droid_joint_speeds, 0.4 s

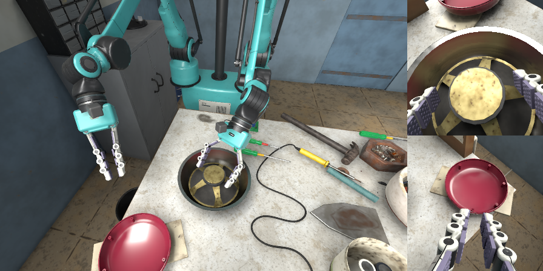R joints 6 28 117 30 59 131, 730 -144 175, 56 37 -74, 56 -83 1, 18. L joints 0 25 146 26 51 143, 622 93 70, 62 -34 -71, -47 -88 0, 98. Torso joints 35. Camera 943 145 579, -67 -17 -72, -22 97 -2

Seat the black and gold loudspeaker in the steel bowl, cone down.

[0.00, 0.00, 0.00, 0.00, 0.00, 0.00, 0.85, 0.01, -0.10, -0.08, 0.01, 0.01, -0.02, 0.15, 0.000]
